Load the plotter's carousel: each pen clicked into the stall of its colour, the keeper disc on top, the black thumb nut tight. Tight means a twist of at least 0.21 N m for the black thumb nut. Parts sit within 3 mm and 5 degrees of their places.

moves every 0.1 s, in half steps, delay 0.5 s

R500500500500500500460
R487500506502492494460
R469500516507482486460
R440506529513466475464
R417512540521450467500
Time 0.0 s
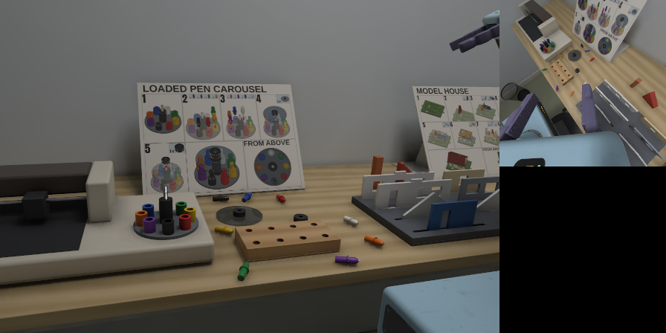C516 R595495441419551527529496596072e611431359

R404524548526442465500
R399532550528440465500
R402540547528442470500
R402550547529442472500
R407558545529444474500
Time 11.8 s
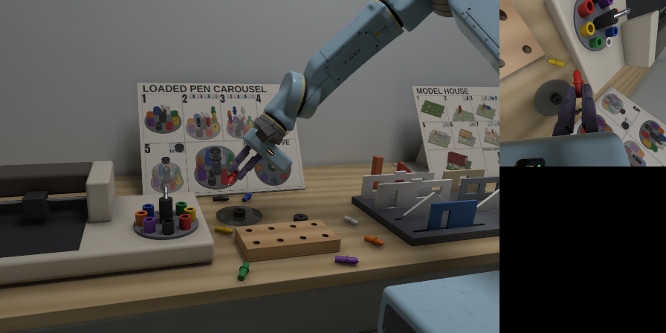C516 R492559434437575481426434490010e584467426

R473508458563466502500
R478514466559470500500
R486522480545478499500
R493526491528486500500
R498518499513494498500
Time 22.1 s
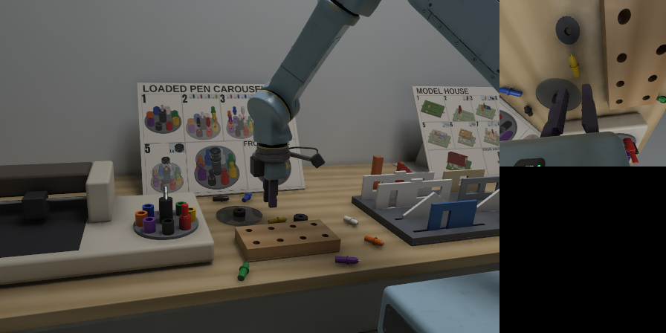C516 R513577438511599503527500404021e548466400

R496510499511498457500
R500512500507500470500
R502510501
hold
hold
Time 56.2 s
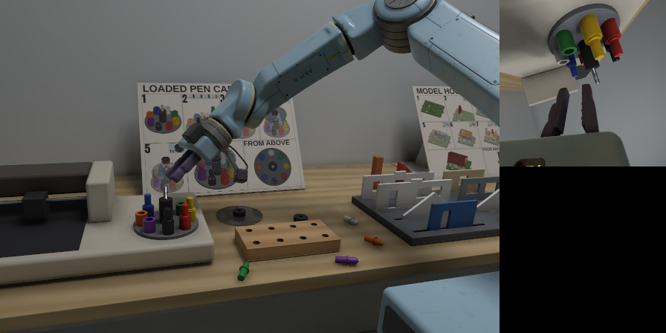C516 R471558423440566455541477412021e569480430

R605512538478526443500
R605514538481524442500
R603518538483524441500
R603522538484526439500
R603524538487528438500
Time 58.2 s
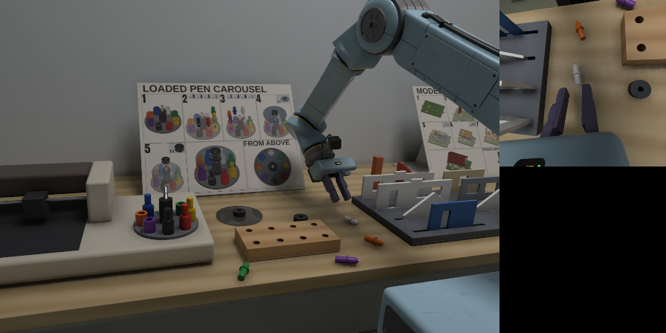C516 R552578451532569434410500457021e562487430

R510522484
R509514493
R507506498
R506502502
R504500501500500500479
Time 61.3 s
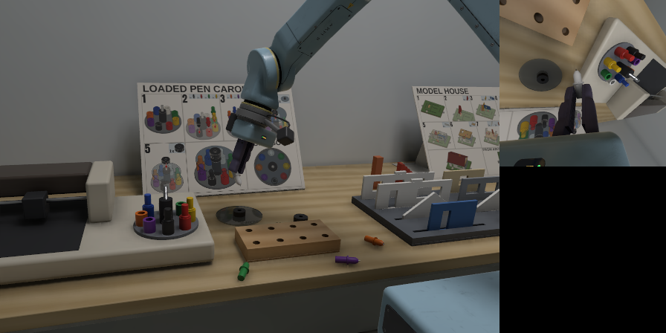C516 R489556429463592486452468418010e563458404

R445518486538490531500
R468524495528492523500
R488524498517496513500
R496516501509500505500
R498508499
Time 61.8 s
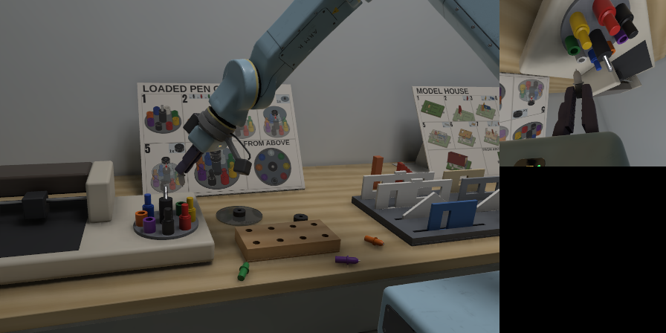C516 R466556423435576511471489405010e557461403

hold
hold
R502512501
R502524501
R500528500
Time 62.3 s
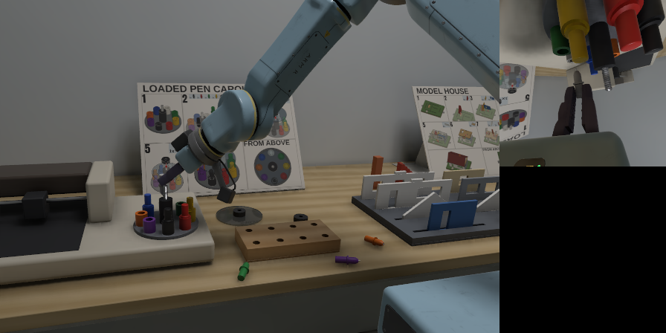C516 R461560422427565519475500403010e554467407

R500526500
R500524500e499522521
R500524500e499522521
R500522500e495516513
R500520500e495514509
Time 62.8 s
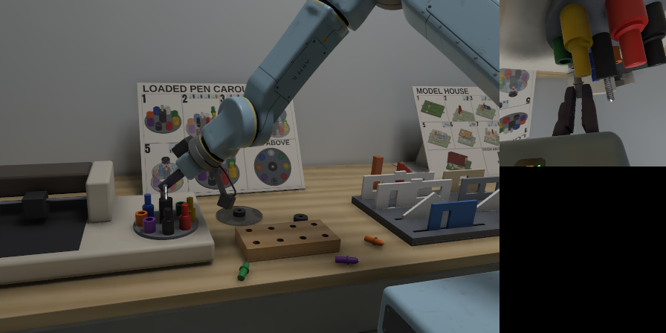C516 R461564422427566519475500403010e553469409

Re494512504
hold
R498506499
R498496499
R498494499
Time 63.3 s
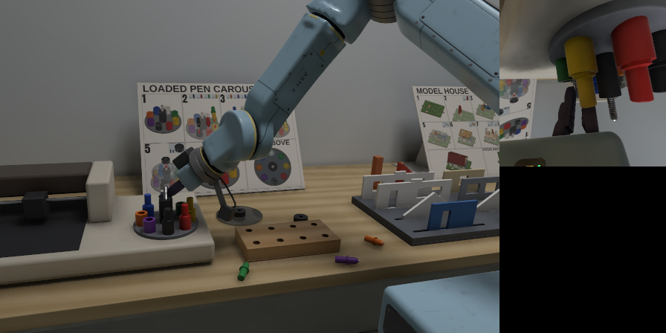C516 R462568422426564520475501403010e552473413

R498494499500498500500
hold
hold
R498494499500500500510
R498494499499500502508
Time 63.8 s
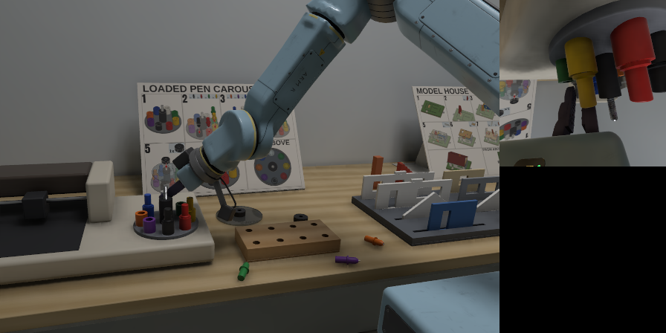C516 R462568422427566519475500403010e552472412

hold
R501502503500500500500
R500500500
R501498498
R502492494
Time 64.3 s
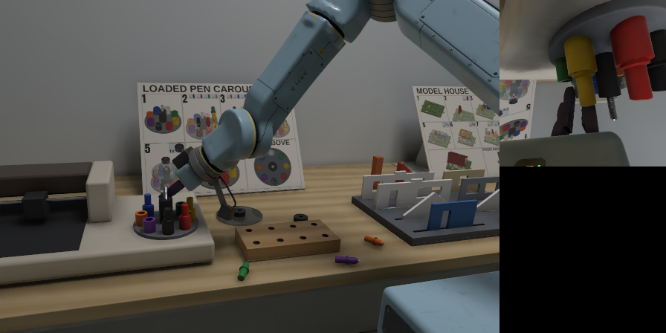C516 R461567422427565519475500403019e553472412

R507478494
R515464495499500497500
R536460496493502491500
R558466500483504483503
R581480504474506473500
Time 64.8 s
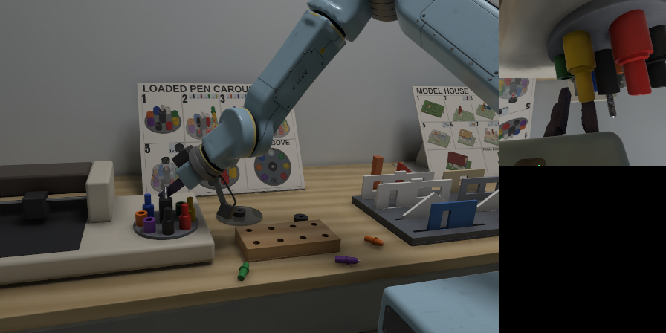C516 R461567422427565519475500403018e553471411

R597494508466508466500
R606500507463510461500
R609504510464510459500
R612508509465512457500
R615512510465514457500
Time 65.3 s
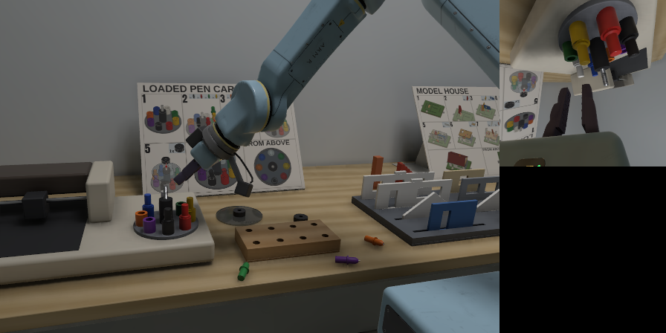C516 R474558421436575512472492404021e562460405

R618514509466514453500
R617516511467512452500
R619520512467512450500
R622526510468514448500
R618530509467514443500
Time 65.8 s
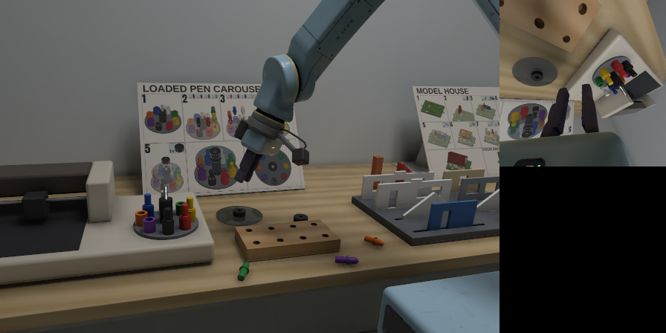C516 R503559424468594489455474414021e569452400

R616536508469514440500
R605546509470514436500
R596554505471514434500
R561552501480508450500
R531542496489504471500
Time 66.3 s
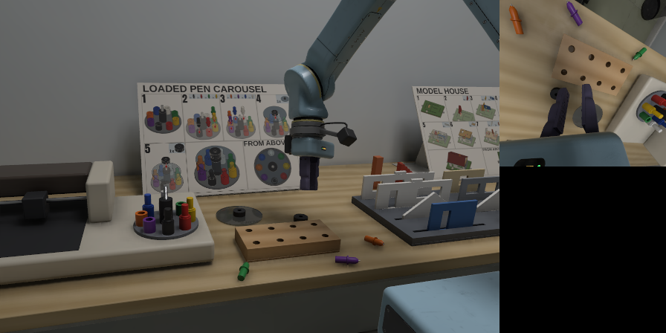C516 R536565426509592462433477429021e567457406

R512524496495500485500
R504510499
hold
hold
R508518490
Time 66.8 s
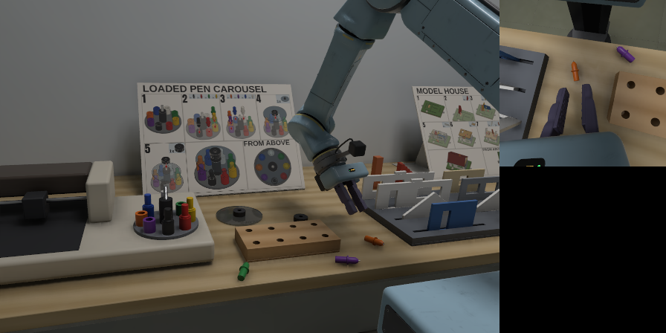C516 R556577427542570442420499440021e558473417

R516534480
R518536479
R515530482500502500500
R513522488
R510514495
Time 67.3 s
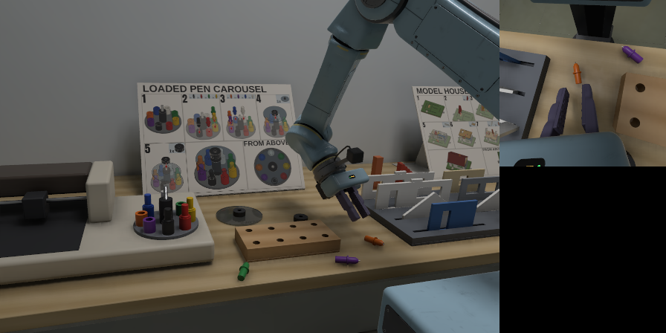C516 R557580426544568442420500439021e556476418

R506506500
R506502502
R504500501500500500479
hold
hold
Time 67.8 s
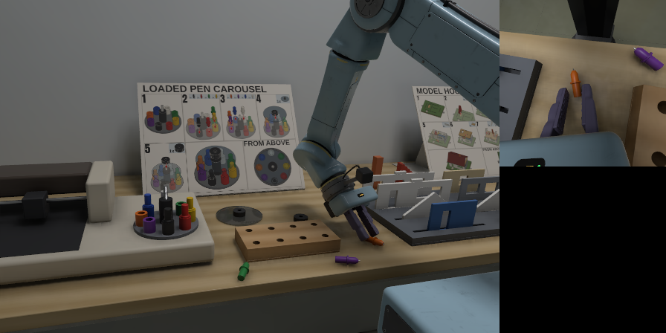C516 R561587422544568441420500440021e556479420

hold
hold
hold
hold
hold
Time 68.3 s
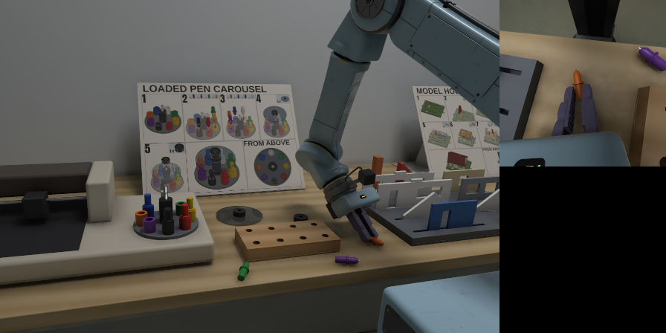C516 R562587423544568441420500440011e556479420

R498474499
R492444499502500501500
R475414497509500503500
R457400495517500506500
R437398492527502508500
R421406490533504510500
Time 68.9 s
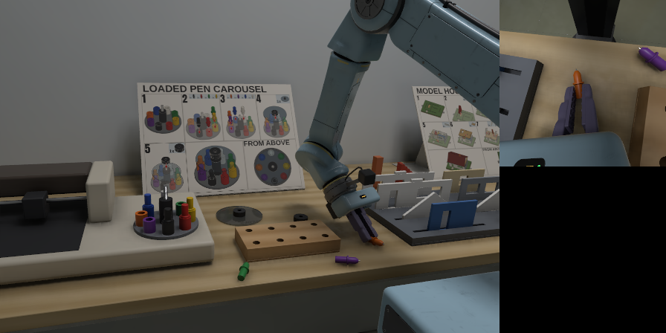C516 R561585423544568441420500440010e556477420

R406422489536504513500
R395432489539504514500
R392444488541506517500
R385452488541506517500
R383462487541506517500
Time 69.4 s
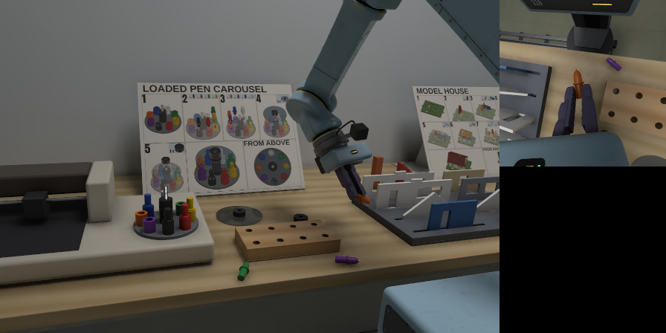C516 R548560421538581455419507442010e561457401

R376472489544506520500
R377480487544506520500e460504441
R379488488544506520500
R379498488543506522500
R380504490544508525500
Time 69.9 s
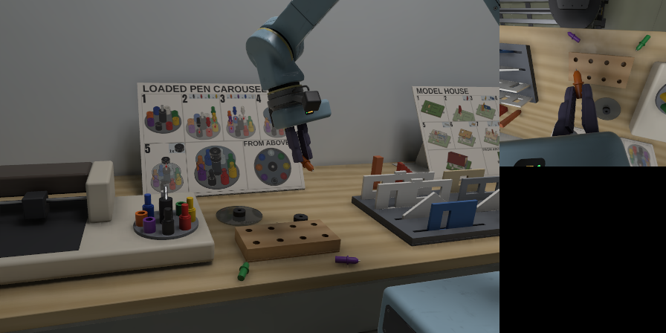C516 R518545417524596488414515450010e559449382

R385514490544508525500
R389522489544506525500
R396534492546506525500
R407544494546506525500
R422556493544504527500
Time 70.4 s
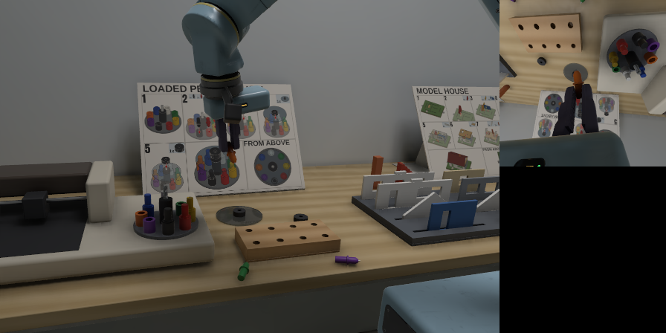C516 R484542414504596527408514462010e546453367

R440562495538504525500
R465556498528502517500
R487544502518500509500
R499526504
R501510503502500501500
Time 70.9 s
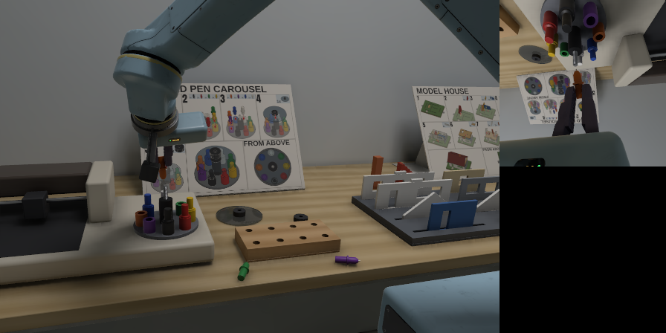C516 R458551411485577563404505472010e528470346

hold
hold
R499512497
R498522495499502502500
R499526496
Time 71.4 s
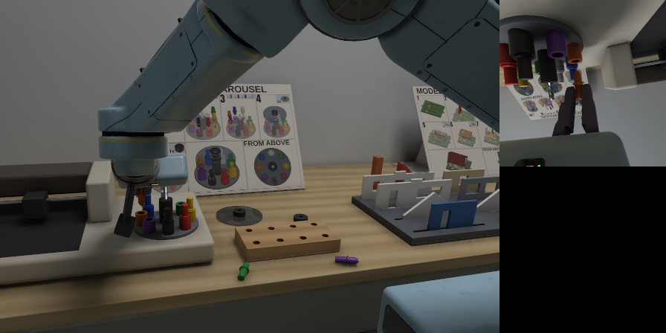C516 R453560410479565573404500473010e521482335

R501526498500500500500
R500524500
R499524502
R500520500
R500520500
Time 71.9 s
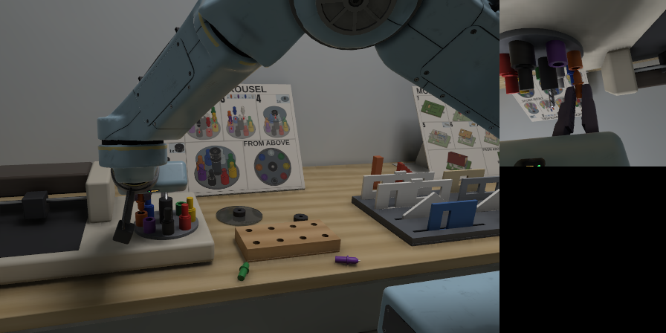C516 R452564409479565573404499473010e520485334

R500522500
R499518502
R499508502
R499498502
R501496503
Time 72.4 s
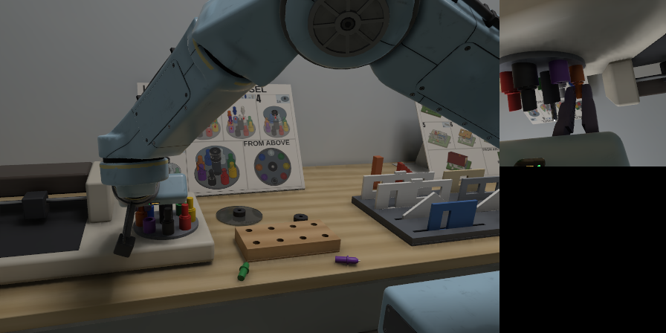C516 R452568409479564574404499473010e518488333

hold
hold
R499494502500500500510
R499494502500500500508
hold
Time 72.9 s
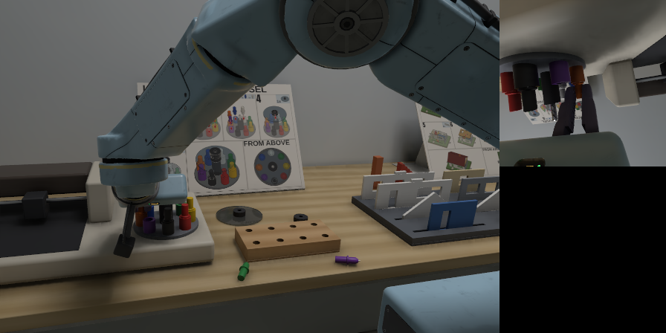C516 R452568409479565573404500473010e518487334

hold
R500498500
R499496497
R498484493
R498470489
R512462485498498495500
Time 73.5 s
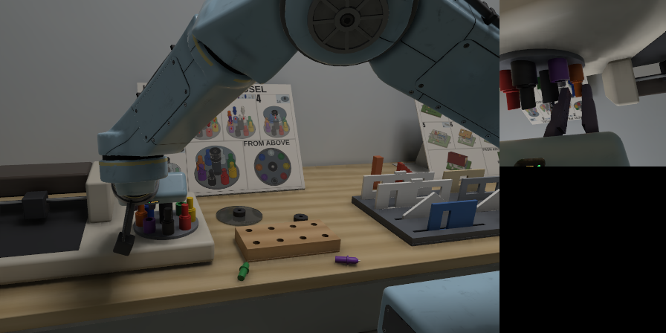C516 R452567409479565573404499473018e519487334

R533464485491494484500
R562472488483490470503
R586488491476486461500
R601500492472482456500
R605506494470480455500
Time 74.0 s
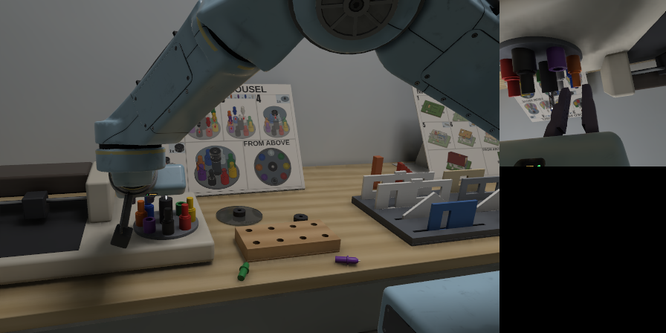C516 R453562407480566572404501473018e521482334

R606510494467478456500
R608512495466478458500
R611514494464478459500
R608516495463476461500
R608518495461476462500
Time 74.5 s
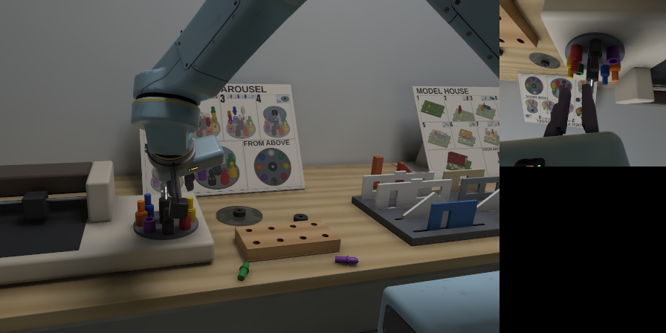C516 R476559405498584555414526457021e533463349

R606520494458476463500
R604524495455476465500
R604528495453474466500
R598536495448474466500
R591544497446474467500
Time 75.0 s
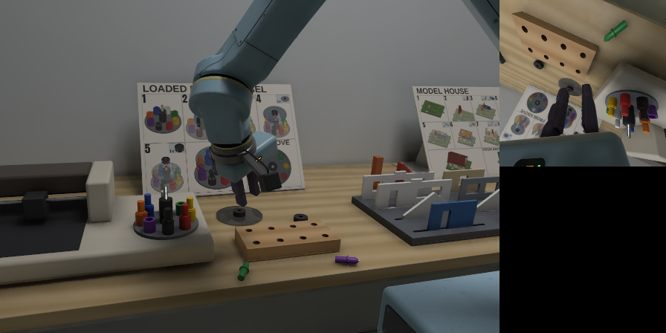C516 R505562404522594527438535430021e544454366

R567546497452478474500
R542542496466486483500
R518528498484492492500
R506514500
R502504501498500499500
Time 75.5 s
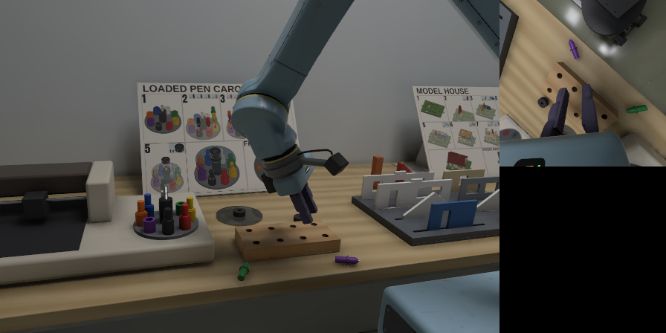C516 R532571403549587495467513407021e547458384

R500500500
hold
R505510498
R514528497
R519538494
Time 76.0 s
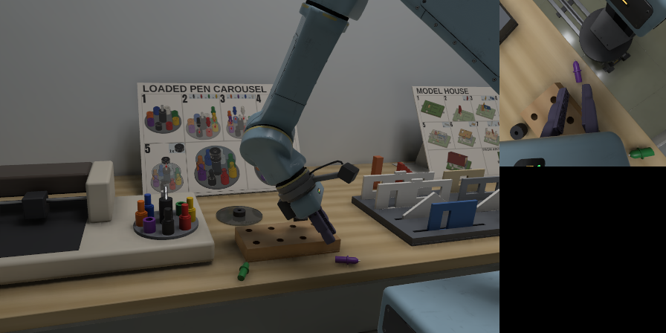C516 R538578402557581485474500403021e544465392

R517538494
R514530497
R510518502
R508510503
R504504506
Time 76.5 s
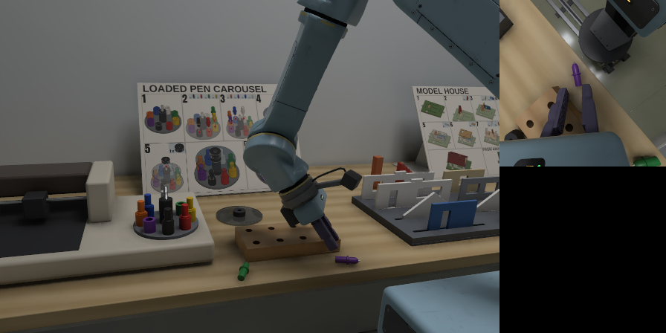C516 R540583402557581484474499403021e542467394

hold
hold
R501500503500500500480
hold
hold
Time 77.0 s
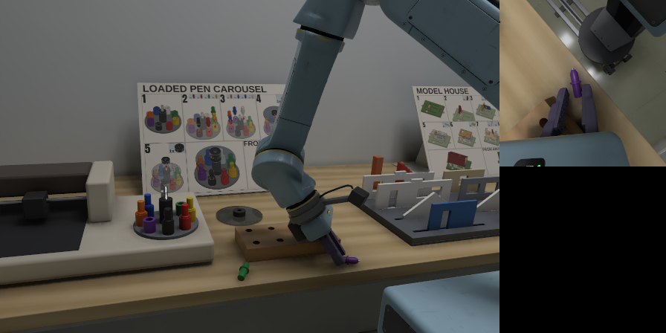C516 R543588402557581484474499403020e541470395

hold
hold
hold
hold
hold
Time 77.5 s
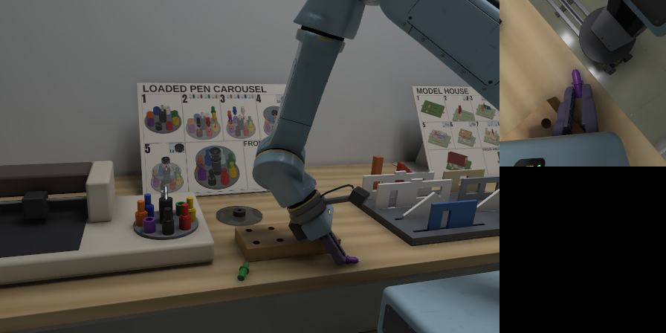C516 R543588402557581485474500403011e541470396

R496476501502502501500
R487450500506502500500
R464432500522508504500
R435426502539516510500
R418434502548522515500
R408444502553524517500
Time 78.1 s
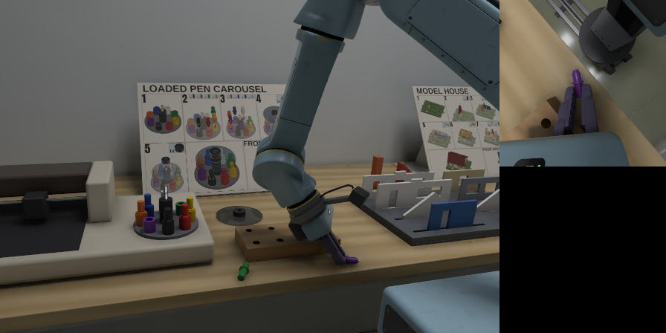C516 R542586402556581484474500404010e542468395

R399456503554524520500
R394464504553524524500
R394472504552526527500
R392474503551526529500
R392478503550526531500
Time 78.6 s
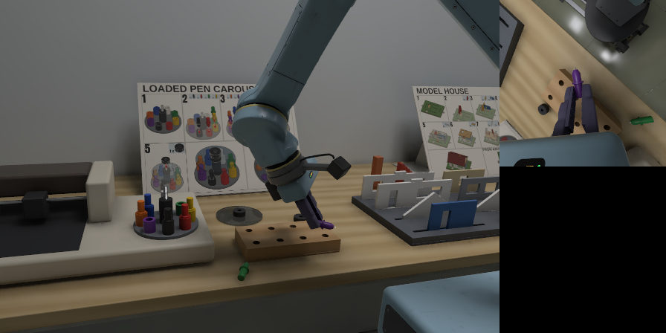C516 R525568402547588507457529414010e545457377

R392480505551526536500
R392484505549524539500
R394488506551524542500
R400492506549524546500e452564421
R404496505550522550500
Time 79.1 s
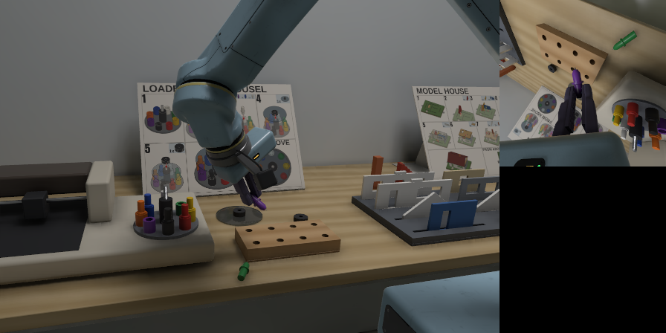C516 R496559403530587540430548448010e537460358

R415504505548520554500
R432514505543518550500
R460522505531512537500
R482526502519506524500
R499516504509502510500
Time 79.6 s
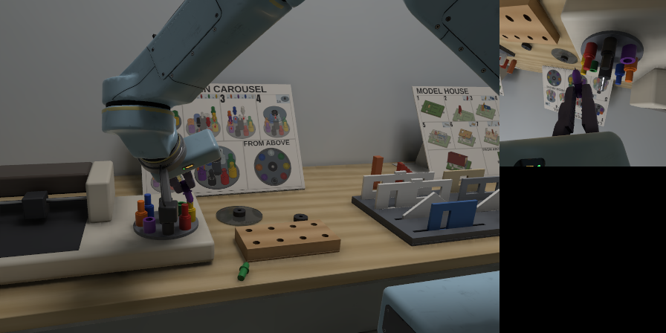C516 R468555404510568572405528486010e525475338

hold
R501502503500500500500
hold
R500504500
R499510497499500502500
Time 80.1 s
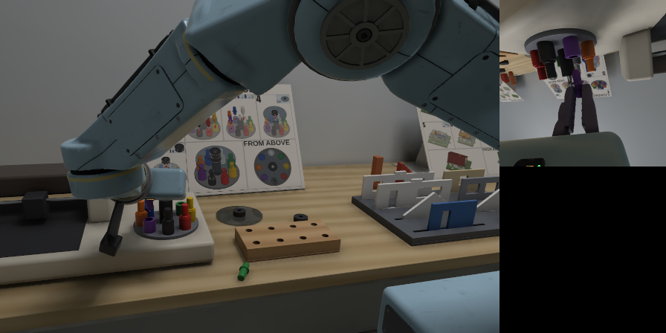C516 R458560404499550587400500499010e519490326

R499520496
R499526496501500503500
R501526498
R500522500500500500500
R499522502
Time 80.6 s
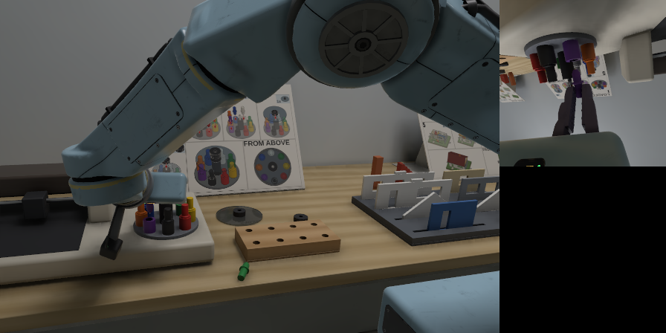C516 R458561404499550587400499499010e518491326

R499520502
R500518500
hold
hold
R501506503
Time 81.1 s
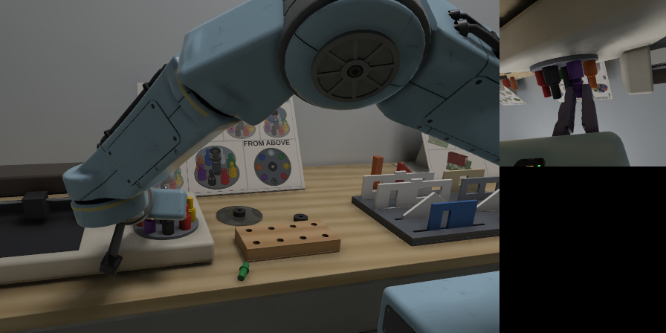C516 R457567403498550587400498499010e517496325

R501498503
R501496503
hold
hold
R499496502500500500510
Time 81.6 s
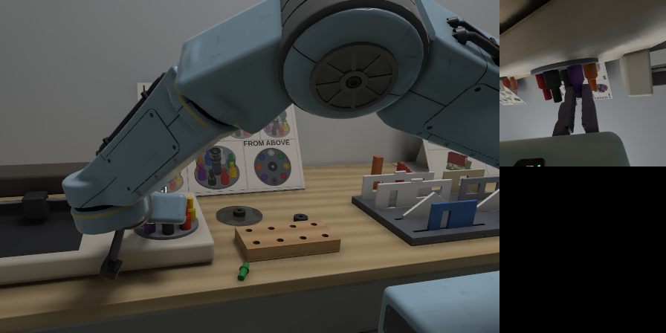C516 R458568403498549587400498499010e517496324

R499496502500500500508
hold
R502498501
R500496500
R498494499
R496484494
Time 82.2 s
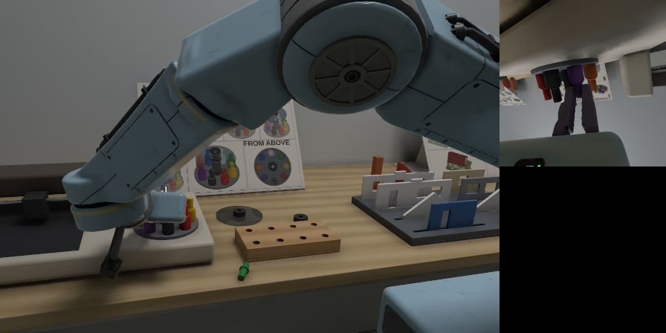C516 R457567403498550587400499499018e517495325

R496470488
R503462480500494489500
R515464476498486471500
R527476472494474451503
R537492473492464435500
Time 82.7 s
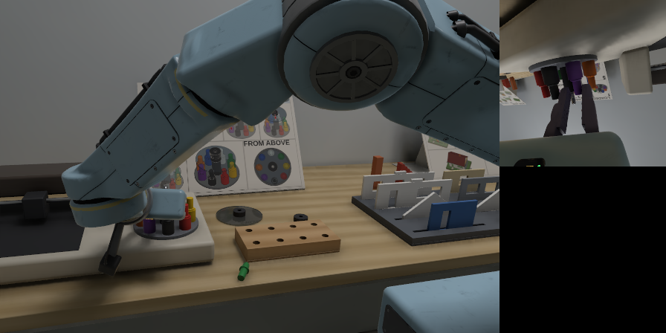C516 R457565403498550587400499499018e517494325

R545502476491460426500
R549508475490458422500
R549510475490456424500
R552512474490454424500
R553512477487454425500
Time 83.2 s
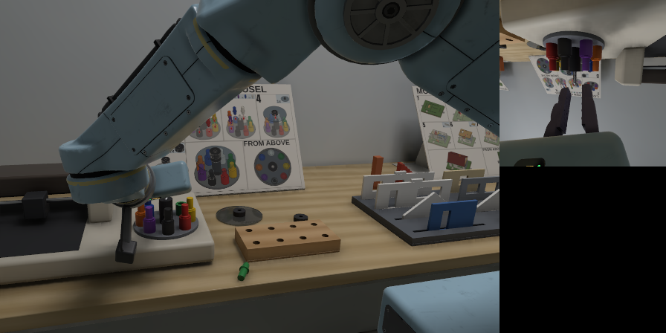C516 R462558397500553585407531481021e523484324

R551514476487454425500
R551516478486452427500
R551518478484450426500
R550518480483450425500
R547520481484450428500
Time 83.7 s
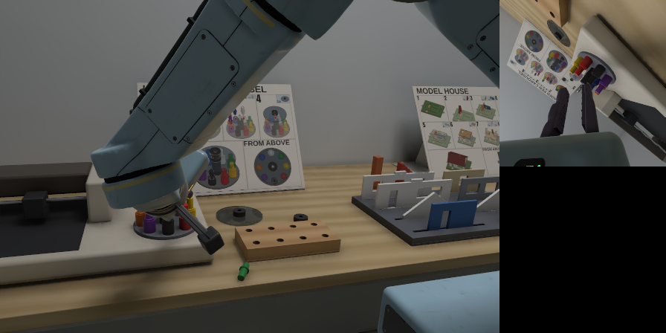C516 R476561390506558581465577447021e528474327

R547524483481448429500
R542526485480450431500
R538530490480448431500
R532536493478446432500
R524538498480456444500
